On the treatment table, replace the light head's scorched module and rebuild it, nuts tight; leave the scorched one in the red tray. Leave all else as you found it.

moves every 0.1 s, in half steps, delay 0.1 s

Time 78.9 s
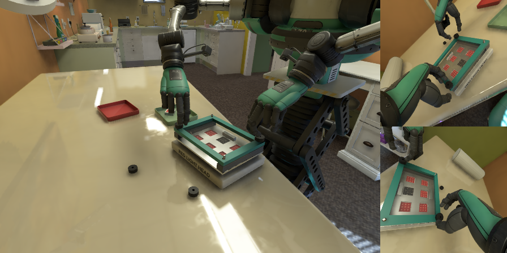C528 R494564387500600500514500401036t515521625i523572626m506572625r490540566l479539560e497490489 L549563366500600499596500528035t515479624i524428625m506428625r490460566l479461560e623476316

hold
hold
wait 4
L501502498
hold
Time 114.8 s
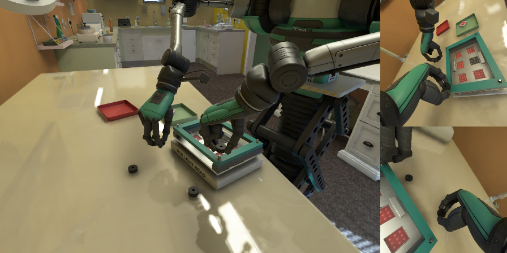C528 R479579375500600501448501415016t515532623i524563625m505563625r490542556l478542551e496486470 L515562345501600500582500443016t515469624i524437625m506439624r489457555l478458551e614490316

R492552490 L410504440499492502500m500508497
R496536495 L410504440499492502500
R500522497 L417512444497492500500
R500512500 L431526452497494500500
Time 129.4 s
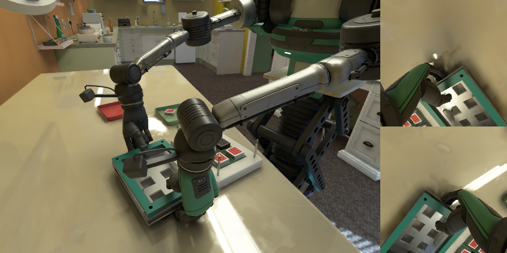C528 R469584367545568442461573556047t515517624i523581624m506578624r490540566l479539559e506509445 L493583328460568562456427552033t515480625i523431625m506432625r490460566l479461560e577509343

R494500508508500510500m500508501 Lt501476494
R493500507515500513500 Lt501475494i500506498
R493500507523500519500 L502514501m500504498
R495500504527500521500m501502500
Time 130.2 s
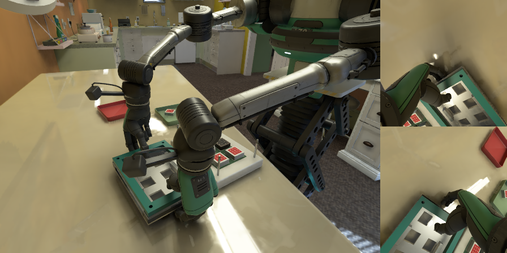C528 R467584370531586459449551569054t515513625i524581625m506583625r490540566l479539559e507505442 L493583329461568562456427552033t515478625i524430625m506431625r490460566l479461560e577509343

Lt502474493i499506499m500504498
Lt502474492
hold
Lt503474492m501504498
R497502498 Li500507499
Li500508499
R498502496
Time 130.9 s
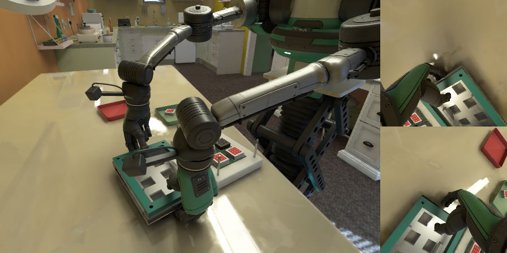C528 R467584370531586459449551569053t515513625i524581625m506581625r490540566l479539559e507505442 L493583329461568562456427552032t515477624i524429626m506430625r490460566l479461560e577509343

hold
hold
L501514498497500498500i499509498
L500514500493502495500
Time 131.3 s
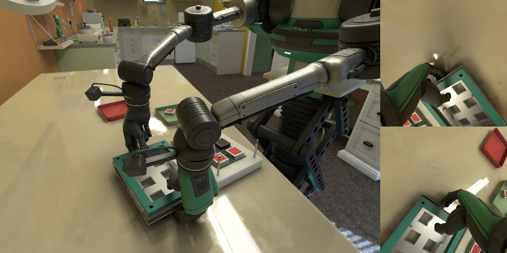C528 R467584369531586459449551569053t515513625i524581625m506581625r490540566l479539559e507505441 L493583329461568562456427552032t515477624i524429626m507430625r490460566l479461560e577509343

L499512502490502493500i498509498
L499510502487500491500t502475493m500505497
L500510500487500494500i498510498
L502510501487502494500t503475494
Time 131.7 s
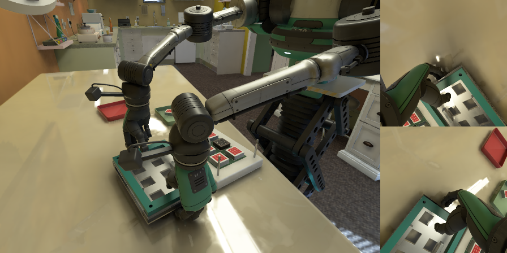C528 R466585369531586459449551569053t515513625i524581625m506581625r490540566l479539559e507505441 L493583329463572559453431555034t514477624i524427626m507427626r490460566l479461560e576508345

L503510500490502493500i499512497m499508497
Lt503476494i499513496m499509496
Li499514496
L504512501i499515496m500510496
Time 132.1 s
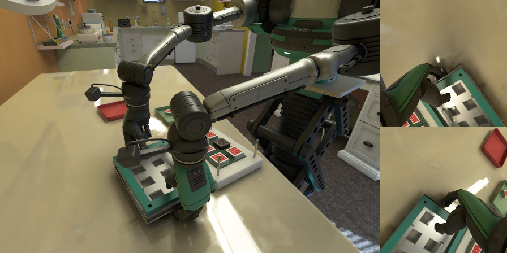C528 R466585369531586459449551569053t515513625i524581625m506581625r490540566l479539559e507505441 L492583329463573558453432556035t514477624i524427626m506427626r490460566l479461560e575508345

Lt504477495m500511496
Li498516496
Lt504477495m499511496
Lt504477495i498516496m499511496
Li498516496
Li498516496m500511495
Lt505477495i498516496m500511495
hold
Li498517496m499512495
hold
Li498517495
Lt505477496i498517495
hold
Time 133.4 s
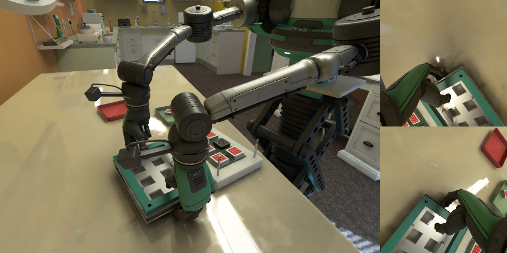C528 R466585369531586459449551569053t515513625i524581625m506581625r490540566l479539559e507505441 L493583329463573558453432556035t514479624i524429626m506429626r490460566l479461560e576508345

Lt506476496
Lt506476495m500511494
hold
Lt506475495
Li498517494
hold
Lm499512494
hold
Lt506474494
hold
Lt507474494
hold
hold
hold
hold
Lt507473494i497517495
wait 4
Lt508473493
hold
hold
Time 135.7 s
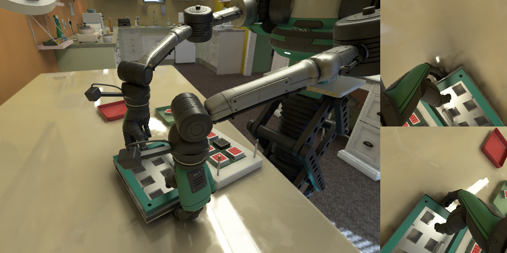C528 R466585369531586459449551569053t515513625i524581625m506581625r490540566l479539559e507505441 L493583329463572558454431556035t514479624i523429625m506430625r490460566l479461560e576508345

Lt508472493
Li499518495
Lm500512493
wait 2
Lt508474494i498516495m499511494
R499502502500502500500 L503506500t508479495i498510496m499505495
R500502503 L503506502491500496500t508484496i498505497m499499495
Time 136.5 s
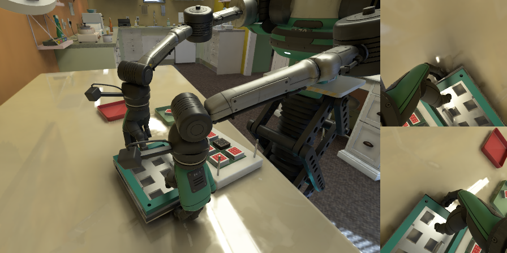C528 R466585369531586459449551569053t515513625i524581625m506581625r490540566l479539559e507505441 L493583329463573558454431556035t515479624i525430625m507429625r490460566l479461560e576508345

R502504504500504500500 L503504502492502497500t508486497i498503498m499498496
R503506507t500500499 L503502502492502497500t507489498i498503499m500498497
R504506505502504501500 L503500502491502499500t507492499i498503499m500498498
R502504504 L503498502493502500500t506494499i498502499m500498498
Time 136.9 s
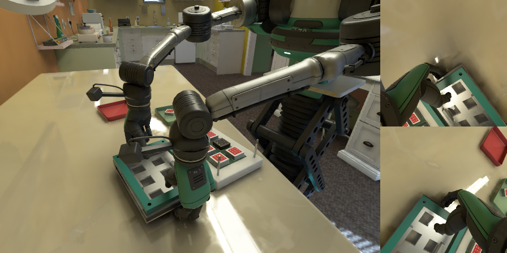C528 R467585370529586458450551570055t516511624i524581625m506581625r490540566l479539559e507505443 L492583330463573558456431558037t516476623i523425625m506424623r490460566l479461560e577507342

Rt499502500 L502498501494502501500t506497500i499502499m499499499
L502496501t504499500m499499500
Rt498503500 L503494500494500501500t503502501i500502500m500499501
L502494497491500499500t502504501i500502500m500499501
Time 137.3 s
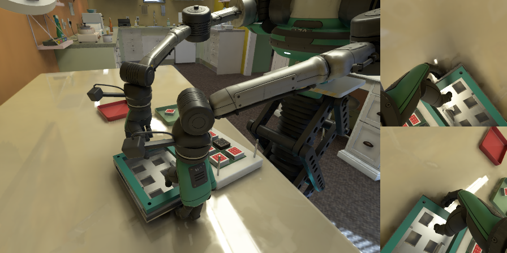C528 R467585370529586458451551571056t516510624i524581625m506581625r490540566l479539559e506505443 L493582330463573557458432560040t519476623i523422624m506421623r490460566l479461560e579506339

L505494493484500491500t501505501i500501501m500499502
Rt499504500 L505494493479500485500t499506500i500501500
L503492495479500485500t497507500i500501500
Rt499504500 L501494498482500487500t495506500i500499500
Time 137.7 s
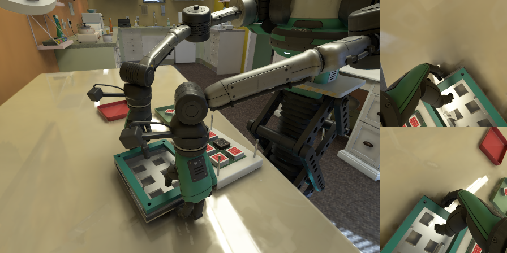C528 R467585370529586458451551571055t515511624i524581625m506581625r490540566l479539559e506505443 L494581329468582548454443567046t520482624i523422625m506419625r490460566l479461560e578504340

L500498500489500492500i501497500
Rt500505500
Li501498500
hold
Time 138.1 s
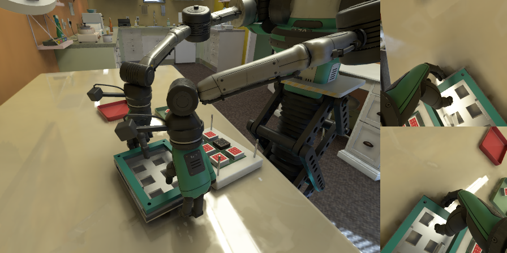C528 R467585370529586458451551571055t515512624i524581625m506581625r490540566l479539559e506505443 L494581328472586542451450571052t515487624i524420625m506419625r490460566l479461560e575503343

hold
R502500501 L501498498
R502496501 L501494498
R502486501 L501488498
R502476501 L501484498
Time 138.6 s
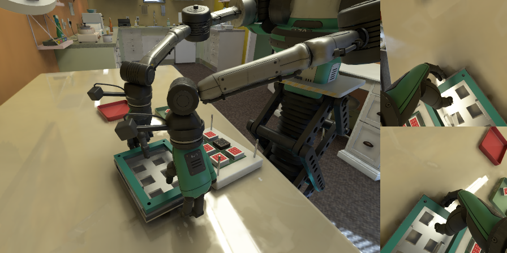C528 R467585370529586458451551571053t515514624i524581625m506581625r490540566l479539559e506505444 L494580328472586542451450571053t515487624i524419625m506419625r490460566l479461560e576503343

R503472500t500500501 L501482498
R506474499t500498500 L502482501
R504480498t500497500 L502486501
R501486498 L501492498
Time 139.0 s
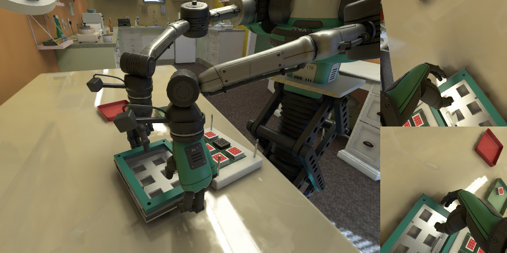C528 R468579370528586458451550571052t515514625i524581625m506581625r490540566l479539559e505502445 L494577328472586542451449571053t515487624i524419625m506419625r490460566l479461560e577501341

R501494498
L500498500
hold
hold
hold
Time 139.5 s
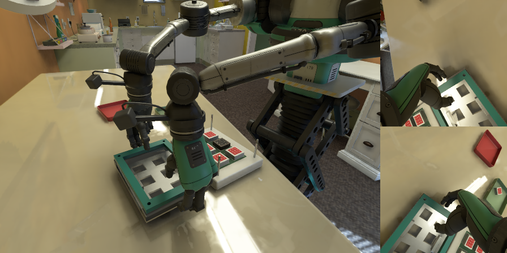C528 R468578370529586458451551571054t515513624i524581625m506581625r490540566l479539559e504501445 L494576328472586542451449571053t515487624i524419625m506419625r490460566l479461560e577500341

hold
hold
R502498501
R503498502
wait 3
L499500502
R503498500
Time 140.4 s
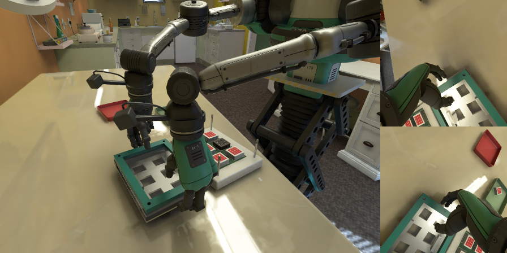C528 R468578370529586458451551571054t515513624i524581625m506581625r490540566l479539559e504501446 L494576328472586542451449571053t515487624i524419625m506419625r490460566l479461560e577500341

R504498498 L498498503
R503498500 L497496505
L498498506
L498498506
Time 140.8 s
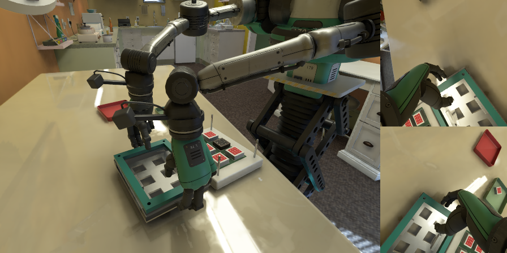C528 R469578370529586458451551571054t515513624i524581625m506581625r490540566l479539559e504501446 L494576329472586542451449571053t515487624i524419625m506419625r490460566l479461560e576500342

L497498505
L495498507
hold
L499498504
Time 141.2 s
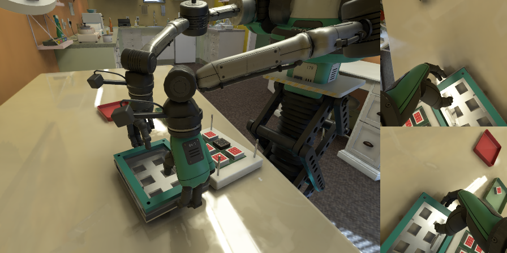C528 R469578370529586458451550571054t515513624i524581625m506581625r490540566l479539559e504501446 L493575330472586542451449571053t515487624i524419625m506419625r490460566l479461560e576500342

hold
hold
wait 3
L499498502
hold
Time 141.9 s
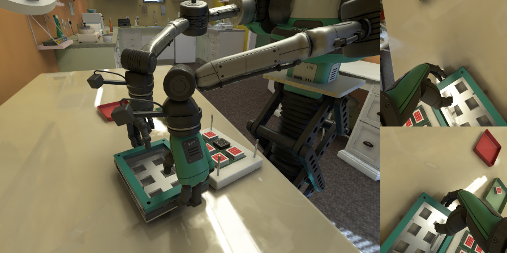C528 R469578370529586458451551571054t515513624i524581625m506581625r490540566l479539559e504501446 L493575330472586542451449571053t515487624i524419625m506419625r490460566l479461560e576500342

hold
hold
R500498500 L500496500
R497496500 L500494500
R497492500 L500492500e498488499
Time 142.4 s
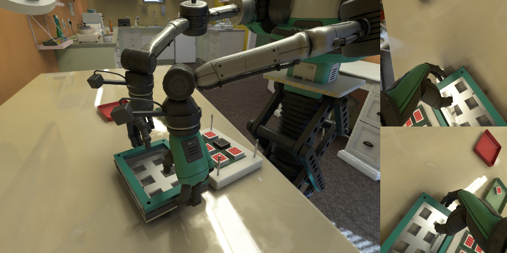C528 R469578370529586458451551571054t515513624i524581625m506581625r490540566l479539559e504501446 L493575330472586542451449571053t515487624i524419625m506419625r490460566l479461560e575500342

R498490499 L500492500
L499494502
R501496498 L498496503
R502498497 L498498503
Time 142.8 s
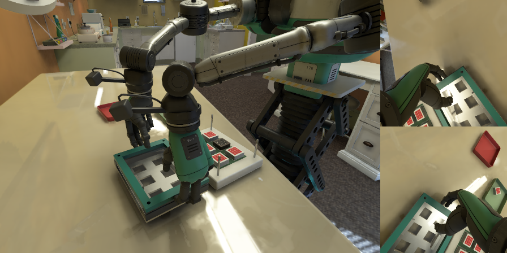C528 R468576370529586458451551571054t515513624i524581625m506581625r490540566l479539559e504500446 L492573331472586542451449571053t515487624i524419625m506419625r490460566l479461560e575498342

hold
R502500497i499499500 L498500499
Lm501500500
L498498499
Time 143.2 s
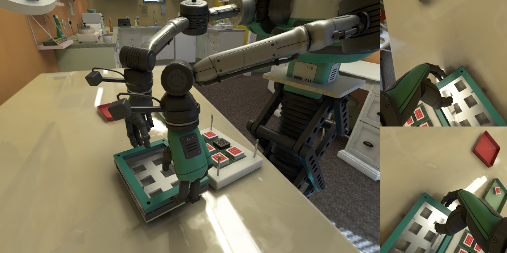C528 R468576369529586458451550571054t515513624i524582625m506582625r490540566l479539559e504500445 L492573331472586542451449571053t515487624i524419625m506419625r490460566l479461560e575498343

R501498498 L498498499
hold
Ri500498500
Rm500499501 Li499501501m500501501
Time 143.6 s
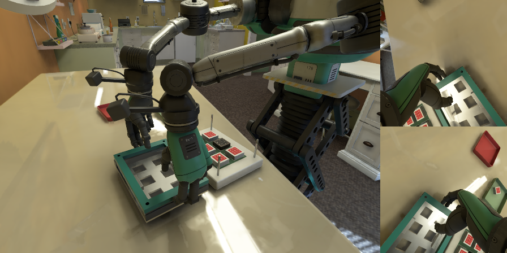C528 R468576369529586458451550571054t515513624i523582625m506582626r490540566l479539559e504500445 L492573330472586542451449571054t515487624i524418626m507418626r490460566l479461560e574499343

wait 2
R500500500t500505500i500499500m500500499 Lt500495500i500500499m499500500
Ri501500500 Li500499499
R500500500i501500500 Lt500495500m500500499
Ri500498500m500498500 Lt500496500
Rt501505500i499496500m500496500r500501498l500500499 Lt500496500
Ri499495500m500495500l500500498
